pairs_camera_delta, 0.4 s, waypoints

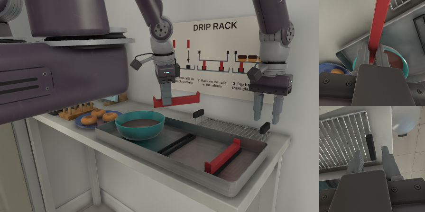R 300 32 629, 2 96 29, 75 17 -64, 38. L 23 -20 732, 7 90 44, 13 43 -89, 15. Base. Camera 298, -4 -96 -29

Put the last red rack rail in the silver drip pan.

R: position x=+2 y=+0 z=+2 rotation rx=+0.2 ry=+0.1 rz=-0.3 | L: position x=+4 y=+38 z=-100 rotation rx=-7.0 ry=-23.8 rz=-8.0 grip=-15 | base forward=+0 left=+0 turn_left=+0.0
